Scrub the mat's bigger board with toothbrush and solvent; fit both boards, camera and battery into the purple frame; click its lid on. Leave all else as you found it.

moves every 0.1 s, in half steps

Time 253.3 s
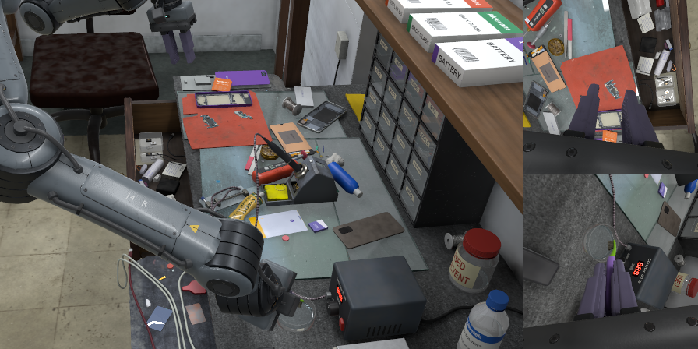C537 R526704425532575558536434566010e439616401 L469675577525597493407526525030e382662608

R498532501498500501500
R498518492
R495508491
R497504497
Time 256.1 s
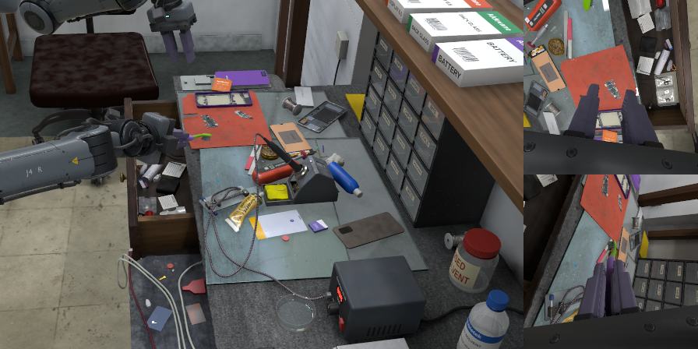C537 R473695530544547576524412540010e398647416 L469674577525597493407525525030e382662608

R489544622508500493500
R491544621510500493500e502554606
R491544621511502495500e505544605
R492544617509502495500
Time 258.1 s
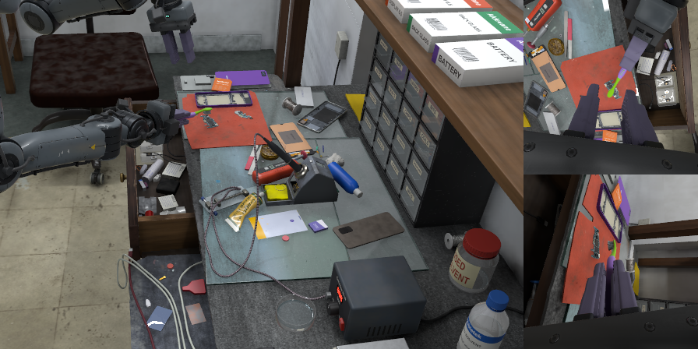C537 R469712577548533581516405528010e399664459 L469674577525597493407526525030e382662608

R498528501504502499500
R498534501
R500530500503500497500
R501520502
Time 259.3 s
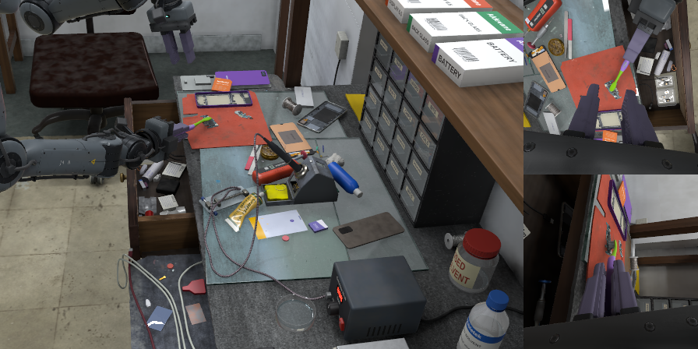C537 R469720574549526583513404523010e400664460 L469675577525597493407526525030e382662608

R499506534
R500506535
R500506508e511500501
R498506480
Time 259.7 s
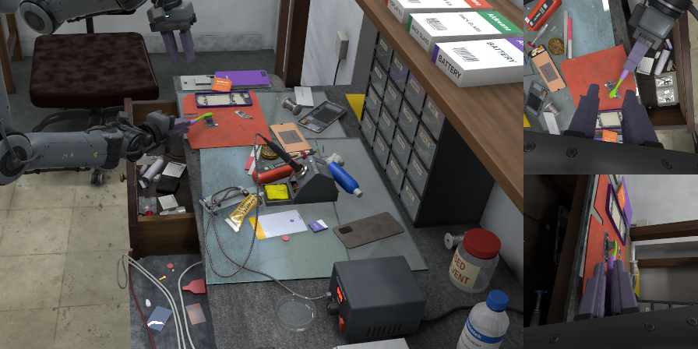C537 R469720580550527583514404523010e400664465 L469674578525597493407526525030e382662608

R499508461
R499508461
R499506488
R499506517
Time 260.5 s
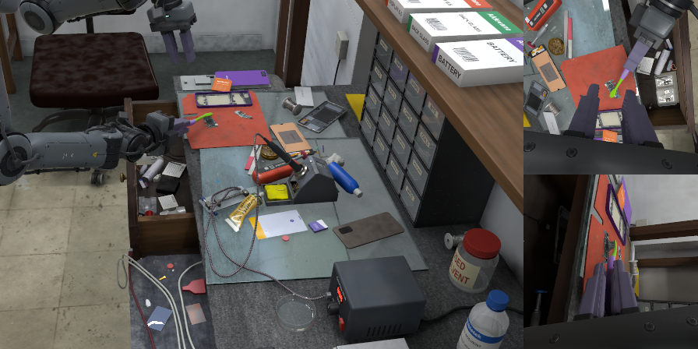C537 R469720580550527582514404523010e400664465 L469674578525597493407526525030e382662608

R499508461
R498508459
R498508486
R499506519
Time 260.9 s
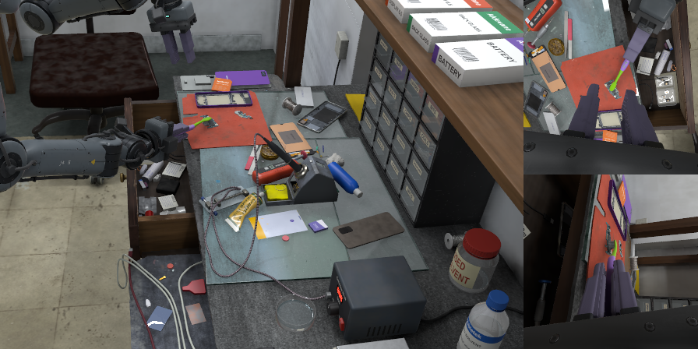C537 R469720574549526583513404523010e400664460 L469675577525597493407526525030e382662608

R500506535
R497508534
R498506507
R498508478
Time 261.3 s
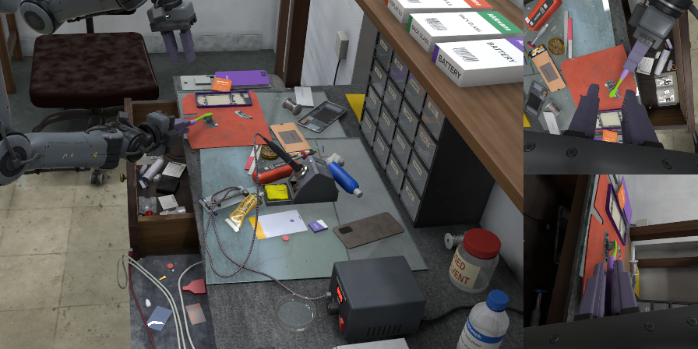C537 R469720580550527582514404523010e400664465 L469674578525597493407526525030e382662608

R499508461
R499508461e499498467
R499508488
R501506518
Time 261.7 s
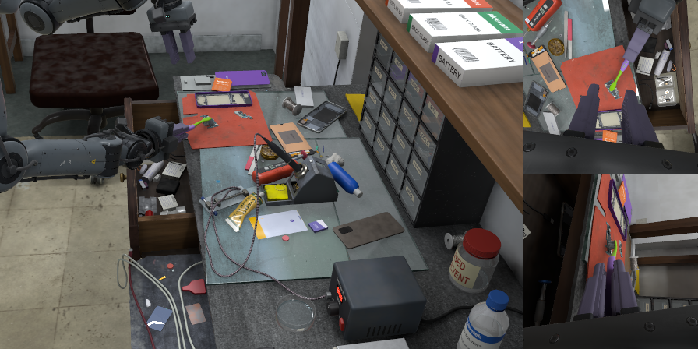C537 R469720574549527583513404523010e400664460 L469675577525597493407526525030e382662608

R500506535
R497506534
R498506507
R498508478
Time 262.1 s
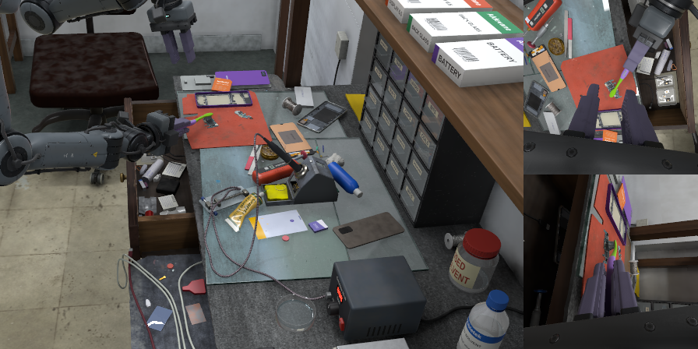C537 R469720580550527582514404523010e400664464 L469674578525597493407526525030e382662608

R499508461
R498508459
R499508488
R499506519
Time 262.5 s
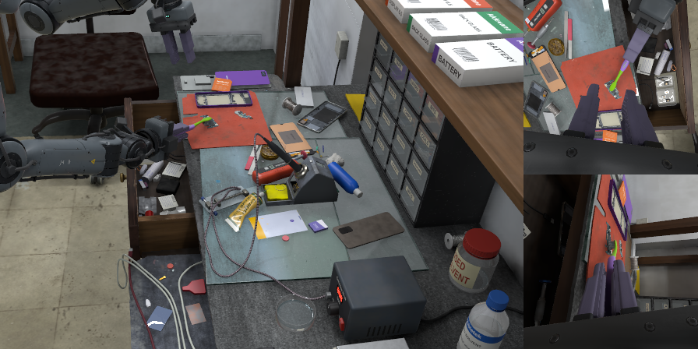C537 R469720574549527583513404523010e400664460 L469675577525597493407526525030e382662608

R500506535
R497506534
R498508507
R498508478
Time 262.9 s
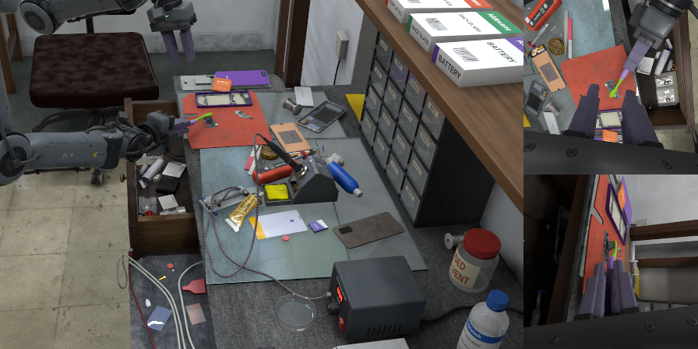C537 R469720580550527582514404523010e400664465 L469674578525597493407526525030e382662608

R499508461
R499506461
R501508487e503500489
R500506515
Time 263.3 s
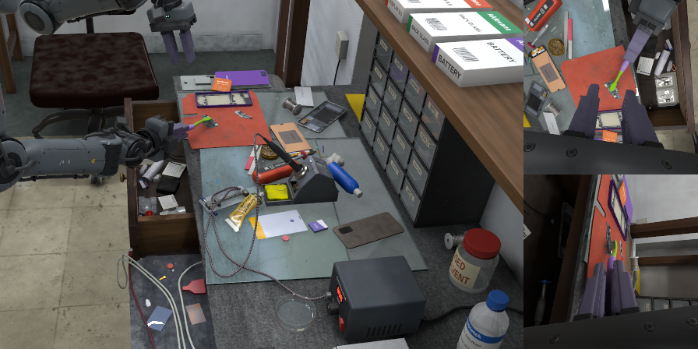C537 R469720575549527583514404523010e400664460 L469675577525597493407526525030e382662608

R499500519
R499490511
R498474501
R499460498
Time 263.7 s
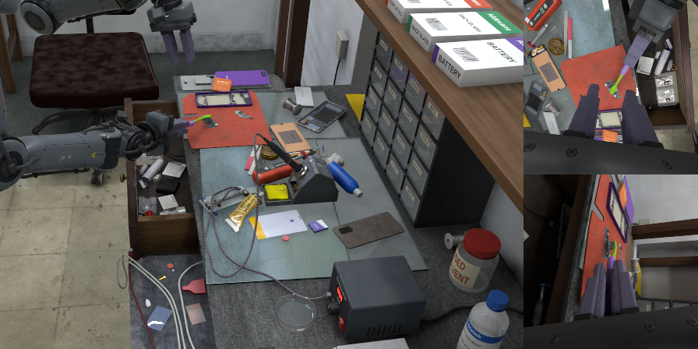C537 R469717577549530582515405526010e399664461 L469674577525597493407526525030e383662608

R502464499
R502476501
R501488502
hold
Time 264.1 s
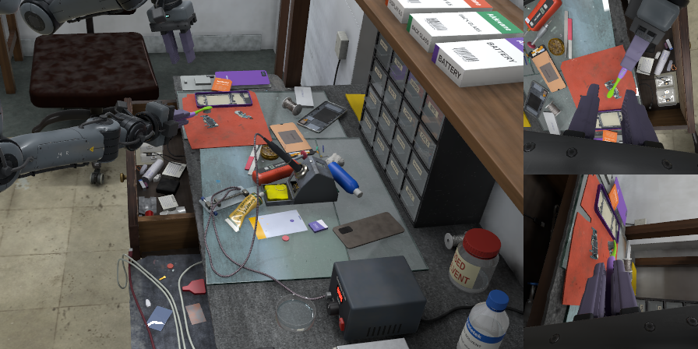C537 R469712577549530582515405526010e398664459 L469674577525597493407526525030e383662608

hold
R501498498495496491500 L500500500500502500506
R501496496489492478500
R504492493480486458500
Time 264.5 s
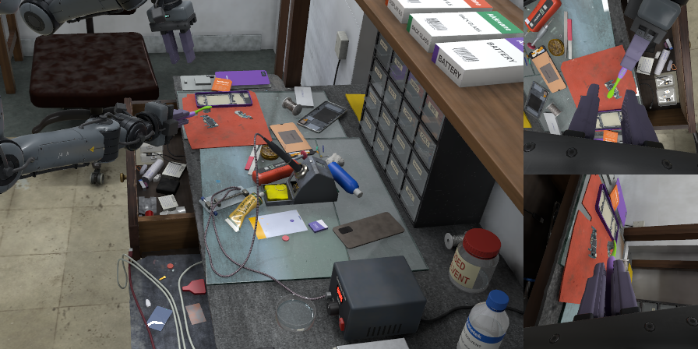C537 R469711576549529582507405530010e399664458 L469674577525597493407526526030e382662608

R505490490470482440500
R505486488465478431500
R504486486465476429500e544492466
R504488486464476427500e549490467
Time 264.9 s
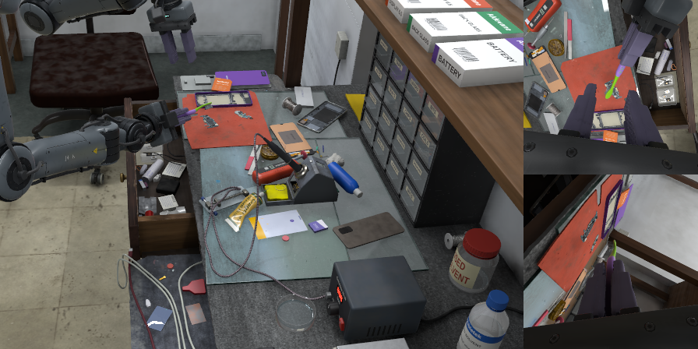C537 R470708574549525584456424548010e407663451 L469674577525597493407526526036e382662608

R504488486464476425500
R503488489464476425500
R503486489464476427500
R504488486464478427500
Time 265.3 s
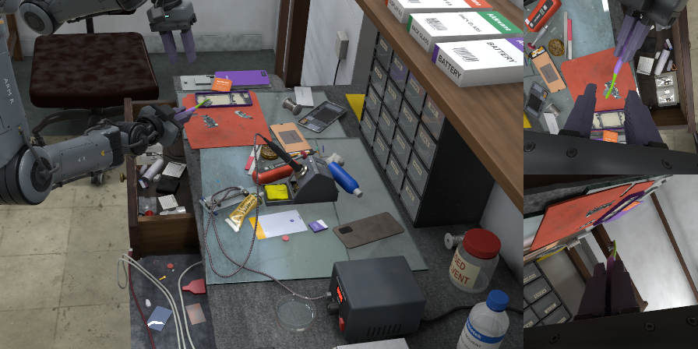C537 R471706571546521586417476550010e417660445 L469674577525597493407526526036e382662608

R506490486464478425500
R508492483465478423500
R510492483469480422500
R509494481471480423500e544480485
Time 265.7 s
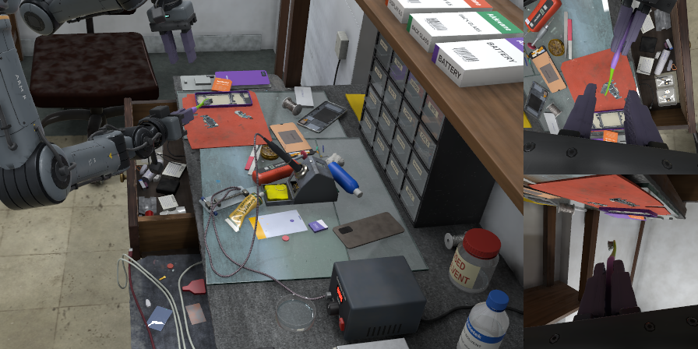C537 R472704568543517588415539534010e426657441 L469674577525597493407526526036e382662608

R509496481471480423500 L501504498
R513496480471480421500 L507516488
R511496480471480421500 L512532478
R509496481471480421500 L520554461
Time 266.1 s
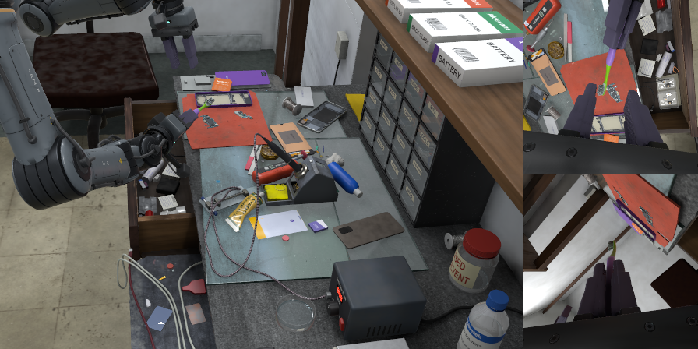C537 R474703563538512592451586509010e435652437 L470678575524597493407525526036e382662606

R511498480471480423500 L527570450
R511498480474482424500 L528574452
R509498481476484430500 L524572460
R505498488481488449500 L517566474
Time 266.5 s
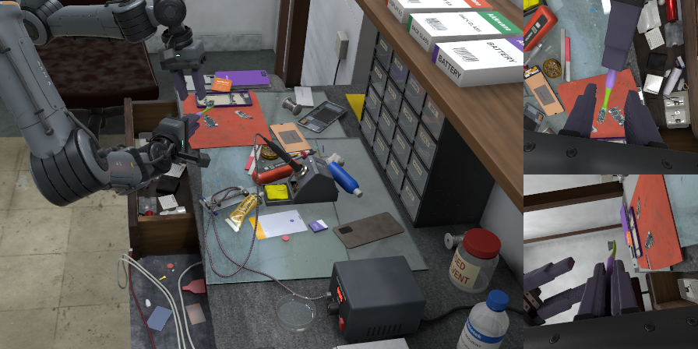C537 R477702559532511594506599486010e442647435 L476694565524597493407525526036e383664596

R502498493489492470500 L515556485
R501500498496496485500 L511538495
L506522498
L502510499
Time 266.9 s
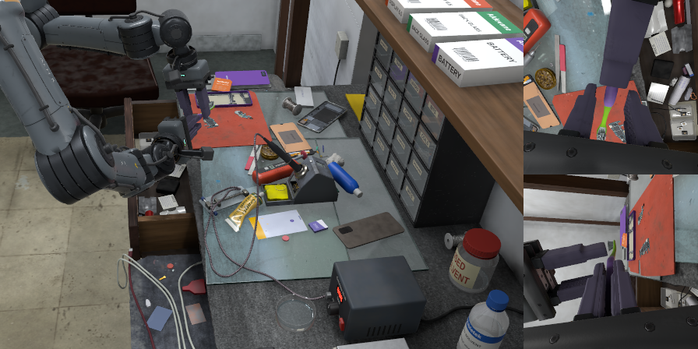C537 R477702558530511595521596482010e444645434 L478703563524597493407525526036e381664589

L501504502
hold
hold
hold
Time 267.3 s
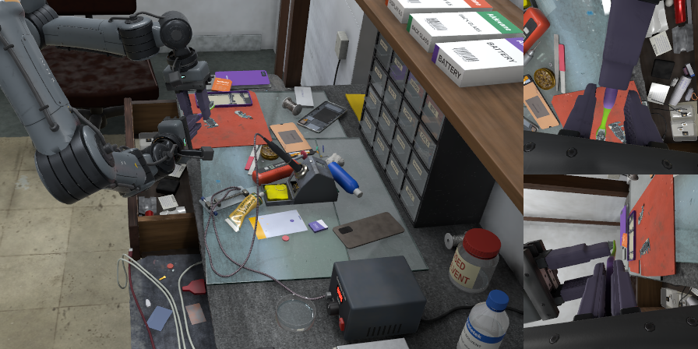C537 R477702558530511595521596482010e444645434 L479704563525597493407526526036e381664588

hold
hold
hold
R500498500
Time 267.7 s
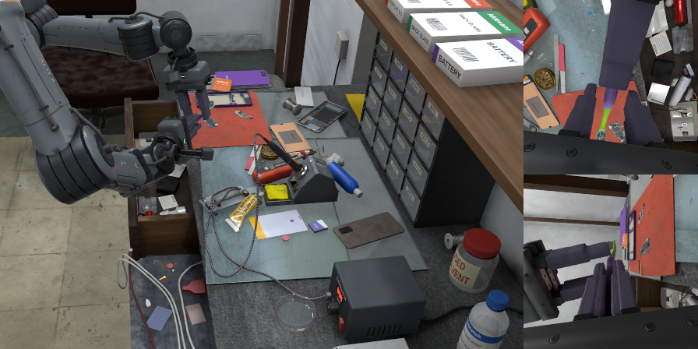C537 R477702558530511595521596482010e444645434 L479703563525597493407526526036e381664588

hold
R500500500
hold
L500500500500500500464
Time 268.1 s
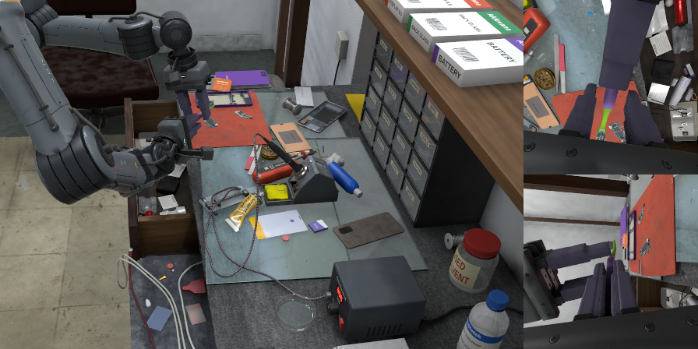C537 R477702558530511595521596482010e444645434 L479703563525597493407526526036e381664588

hold
hold
hold
hold
